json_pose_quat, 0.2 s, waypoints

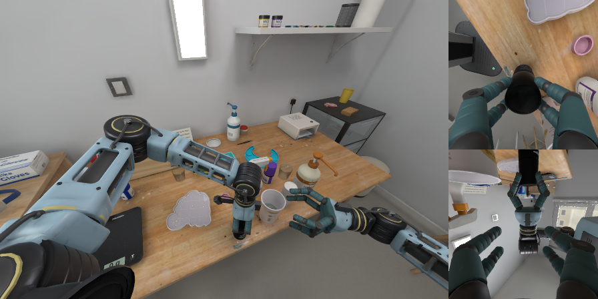R 422 -64 217, -17 98 0, -98 -17 0, 66, tips 19 -41 131, 19 41 131, -19 41 131, -19 -42 131. L 381 75 102, 0 0 -100, 97 26 0, 32, tips 19 24 130, 19 -24 131, -19 -25 130, -19 25 130. Base. Head 23 39. Camera 132 33 619, 71 30 -63, 39 -92 0
{"right": {"position": [0.422, -0.064, 0.217], "rotation": [0.454, -0.541, 0.455, 0.542], "gripper": 0.066, "thumb": [0.019, -0.041, 0.131], "index": [0.019, 0.041, 0.131], "middle": [-0.019, 0.041, 0.131], "ring": [-0.019, -0.042, 0.131]}, "left": {"position": [0.381, 0.075, 0.102], "rotation": [0.000, -0.608, -0.794, -0.002], "gripper": 0.032, "thumb": [0.019, 0.024, 0.130], "index": [0.019, -0.024, 0.131], "middle": [-0.019, -0.025, 0.130], "ring": [-0.019, 0.025, 0.130]}, "base": [0.000, 0.000, 0.000], "head": [0.400, 0.681]}

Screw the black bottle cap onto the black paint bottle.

{"right": {"thumb": [0.019, -0.042, 0.131], "ring": [-0.019, -0.041, 0.131]}, "left": {"rotation": [0.001, -0.608, -0.794, -0.001], "gripper": 0.017, "thumb": [0.019, 0.010, 0.126], "index": [0.019, -0.002, 0.123], "middle": [-0.019, -0.003, 0.123], "ring": [-0.019, 0.003, 0.123]}, "head": [0.399, 0.681]}
